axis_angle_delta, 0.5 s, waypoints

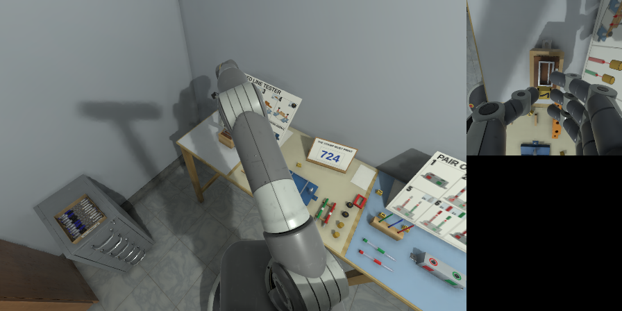R 755 150 142, -2 -2 -100, 76 -65 0, 16, tips 0 -20 176, 30 17 178, 0 19 179, -30 17 178. Base. Camera 15 155 845, 61 -2 -79, -3 -100 0

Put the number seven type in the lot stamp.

position: 0.3 0.0 -3.8; rotation: 0.09 -0.73 0.67 0.1; gripper: 0.0; thumb: 0.0 0.2 0.0; index: 0.0 0.0 0.0; middle: 0.0 -0.2 -0.1; ring: 0.0 0.0 0.0
base: 0.0 0.0 0.0
